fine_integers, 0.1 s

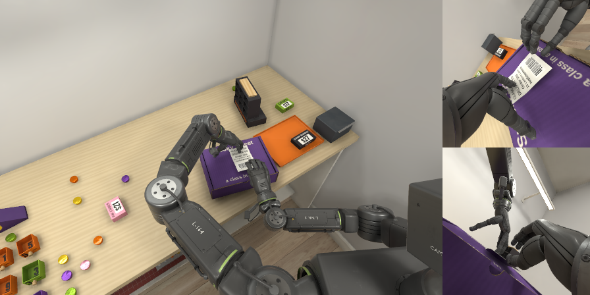R 511 172 103, 88 20 -43, 41 10 90, 19, tips 13 23 104, 18 55 105, 4 55 105, -11 56 102, -23 57 92. L 597 241 87, 4 13 -99, -26 96 11, 81, tips 13 11 103, 18 -89 104, 6 -95 104, -11 -90 102, -23 -86 87. Base. Camera 16 292 865, 62 -3 -79, -7 -100 -2
51134,17201,10346,13690,17259,10917,1918,1264,2340,10416,1787,5505,10492,364,5532,10509,-1084,5598,10191,-2293,5722,9178,59677,24084,8651,-4037,30523,1852,8060,1255,1086,10306,1785,-8919,10420,639,-9464,10414,-1071,-8998,10199,-2296,-8607,8673,0,0,0

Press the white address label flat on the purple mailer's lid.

51072,17203,10246,13706,17262,10895,1930,1263,2352,10464,1790,5511,10490,279,5567,10507,-1087,5604,10188,-2294,5726,9176,59788,24288,7923,-4111,30577,2282,8060,1179,1058,10269,1834,-8922,10425,190,-8821,10663,-1072,-9040,10253,-2336,-8769,8558,13,4,3
